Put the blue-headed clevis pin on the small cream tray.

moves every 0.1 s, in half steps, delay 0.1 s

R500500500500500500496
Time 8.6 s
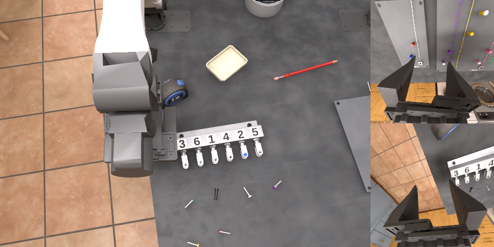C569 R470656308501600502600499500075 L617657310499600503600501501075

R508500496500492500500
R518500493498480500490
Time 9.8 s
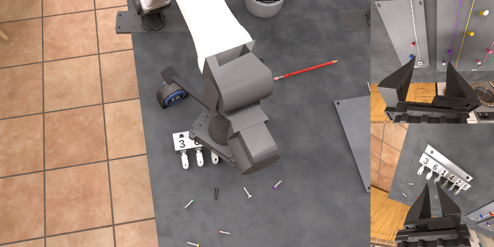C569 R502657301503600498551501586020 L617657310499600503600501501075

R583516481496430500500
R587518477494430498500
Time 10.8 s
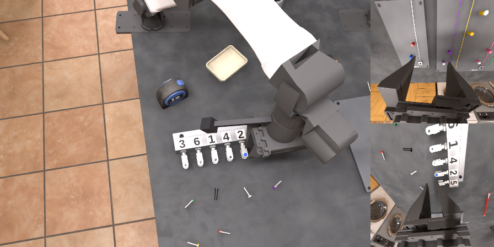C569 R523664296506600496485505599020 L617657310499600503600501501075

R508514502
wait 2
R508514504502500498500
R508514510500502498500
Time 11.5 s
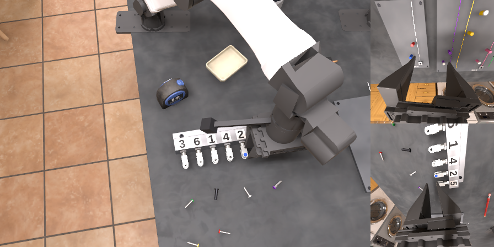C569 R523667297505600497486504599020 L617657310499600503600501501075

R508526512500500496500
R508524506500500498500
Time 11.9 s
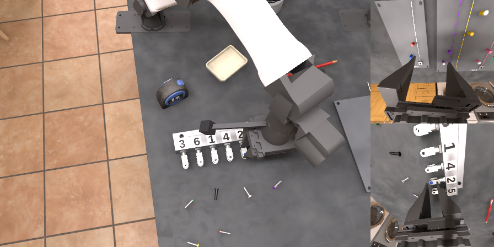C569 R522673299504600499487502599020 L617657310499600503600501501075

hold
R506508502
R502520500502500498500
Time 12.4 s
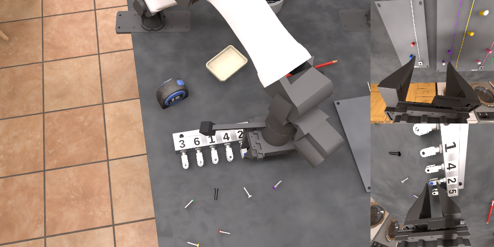C569 R522675299505600499487502599020 L617657310499600503600501501075

R500514496498500496500
hold
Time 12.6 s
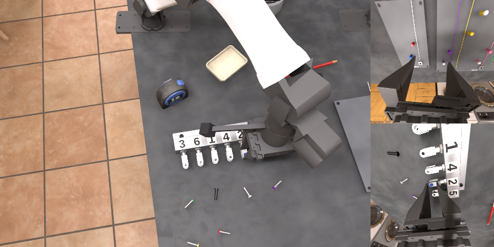C569 R522675299505600498487502599020 L617657310499600503600501501075

R500512496
hold
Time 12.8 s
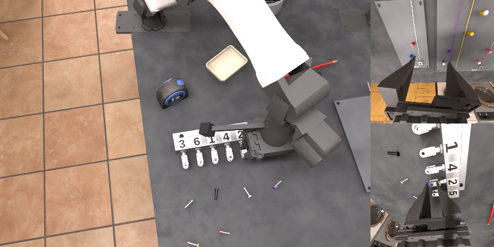C569 R522675299506600498487503599020 L617657310499600503600501501075

hold
R502512496500500498480
hold
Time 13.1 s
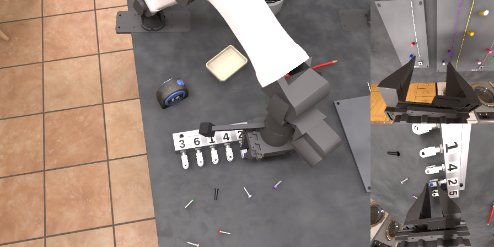C569 R522675299505600498487503599011 L617657310499600503600501501075

hold
R500512500
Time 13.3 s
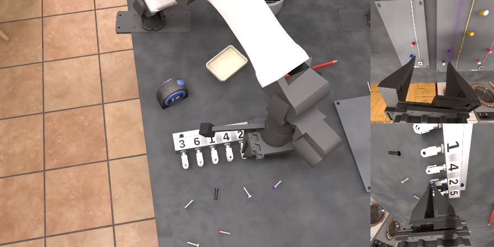C569 R522675298506600497487504599006 L617657310499600503600501501075

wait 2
R500494500
R498474498500500496500
R500462498
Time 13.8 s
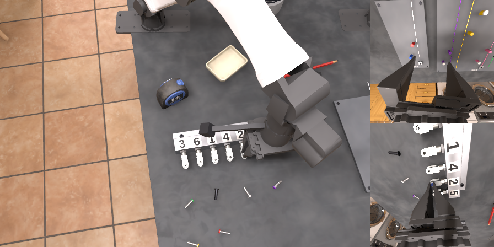C569 R522674298506600497487503599006 L617657310499600503600501501075

R500458498498500496500
R500452496
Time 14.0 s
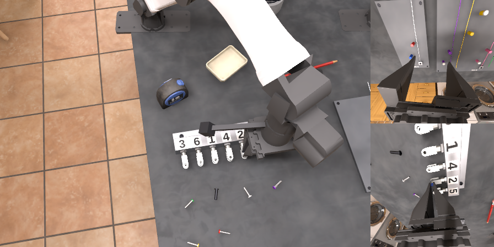C569 R522672298506600497487503599006 L617657310499600503600501501075

R500452496
R500460496500500498500
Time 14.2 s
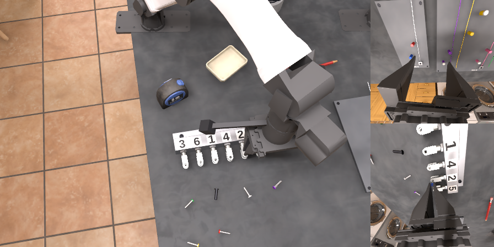C569 R522669298506600497487503599006 L617657310499600503600501501075

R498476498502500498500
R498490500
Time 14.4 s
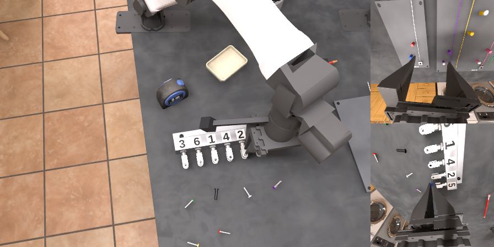C569 R522666298507600497487504599006 L617657310499600503600501501075

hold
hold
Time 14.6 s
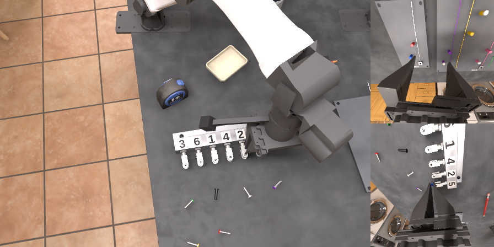C569 R522666298507600497487504599006 L617657310499600503600501501075

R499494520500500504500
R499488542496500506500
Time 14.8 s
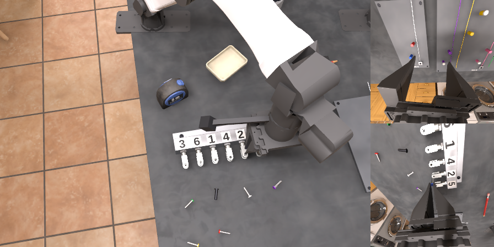C569 R523666299506600497487504599006 L617657310499600503600501501075

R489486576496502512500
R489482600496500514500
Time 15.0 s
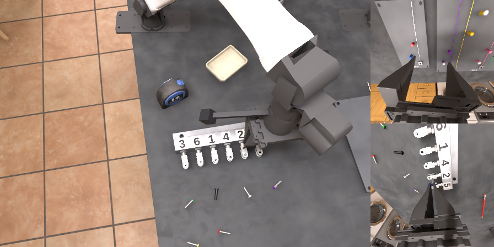C569 R521666305502600497488503599006 L617657310499600503600501501075

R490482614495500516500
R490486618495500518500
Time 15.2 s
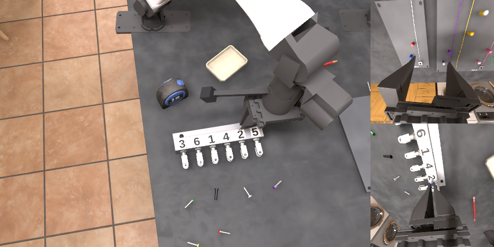C569 R521665317496600497487502599006 L617657310499600503600501501075

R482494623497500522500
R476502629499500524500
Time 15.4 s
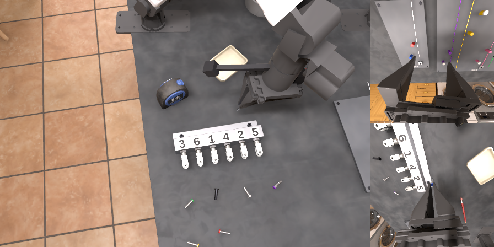C569 R520664329489599497486501599006 L617657310499600503600501501075

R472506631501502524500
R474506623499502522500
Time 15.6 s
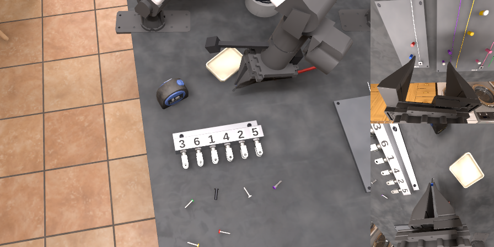C569 R518665339483599498486500599006 L617657310499600503600501501075

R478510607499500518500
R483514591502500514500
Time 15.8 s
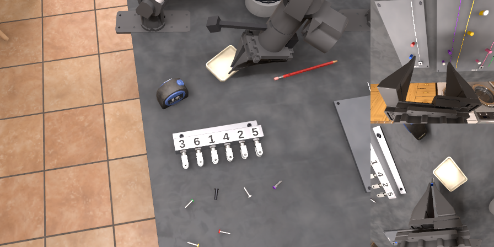C569 R516667353476597499487498599006 L617657310499600503600501501075

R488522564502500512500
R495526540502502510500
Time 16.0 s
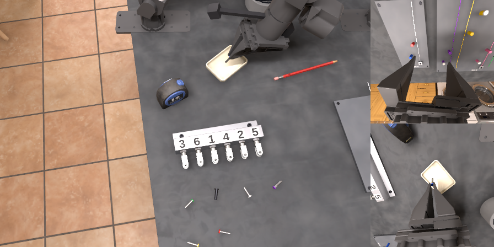C569 R515669360472596499487497599006 L617657310499600503600501501075

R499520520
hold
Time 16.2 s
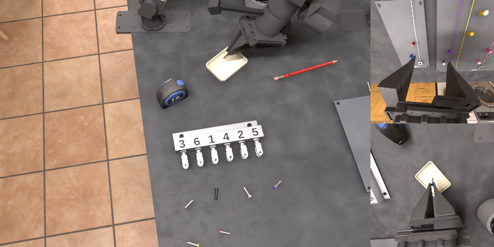C569 R515670361470595499488497599006 L617657310499600503600501501075

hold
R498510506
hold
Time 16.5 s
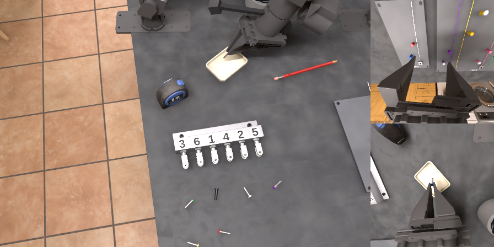C569 R515670361470595499488497599006 L617657310499600503600501501075

R500510506502500502500
R500510504
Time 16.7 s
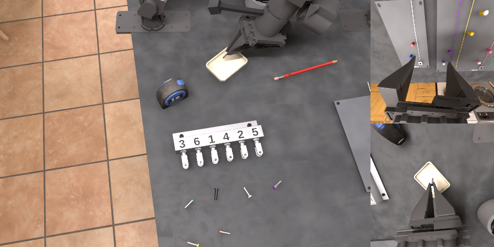C569 R515671361470595499488497599006 L617657310499600503600501501075

R494516494500498502500
R490524486500498504500
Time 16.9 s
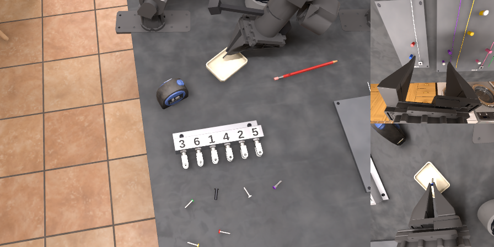C569 R515671361469595499488497599006 L617657310499600503600501501075

R490532488500496506500
R492536490
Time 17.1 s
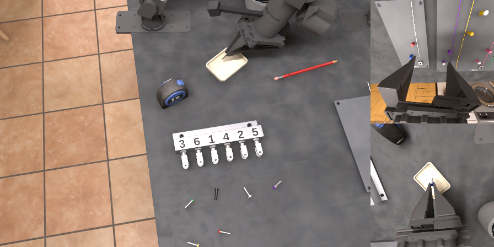C569 R514673360469595499486496599006 L617657310499600503600501501075

R492530494500498504500
R494522494
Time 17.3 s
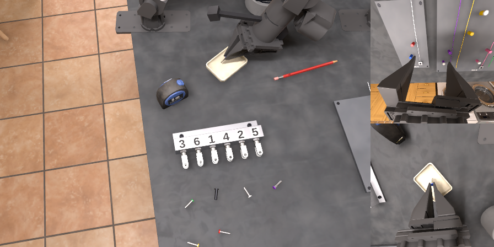C569 R514675360468595499486496599006 L617657310499600503600501501075

hold
hold
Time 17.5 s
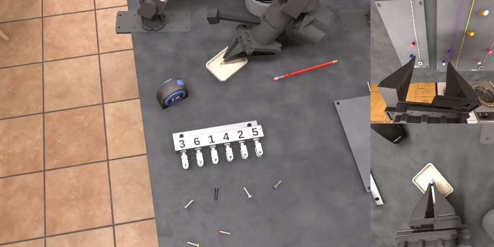C569 R514676360467595499486496599006 L617657310499600503600501501075

hold
R496512494500500504514
hold
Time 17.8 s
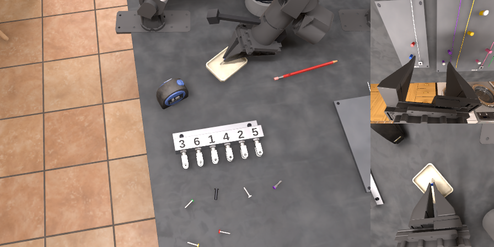C569 R514676360467595500486496599006 L617657310499600503600501501075

hold
R498510494
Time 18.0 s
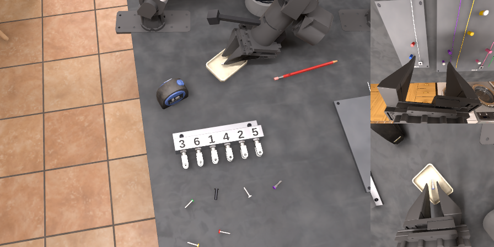C569 R513677360466594500486495599020 L617657310499600503600501501075

R500494494498500500506
R500468492496500496500
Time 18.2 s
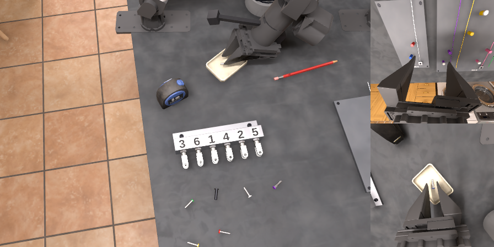C569 R513677360466594500486495599026 L617657310499600503600501501075

R502440492496500494513
R504422492
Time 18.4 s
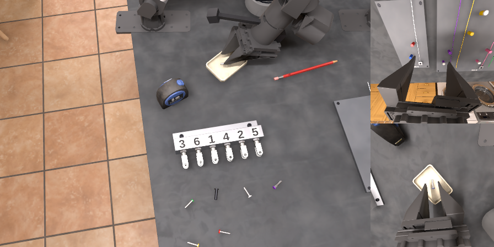C569 R513673360467594500486495599039 L617657310499600503600501501075

R502416494496498496505
R498420496
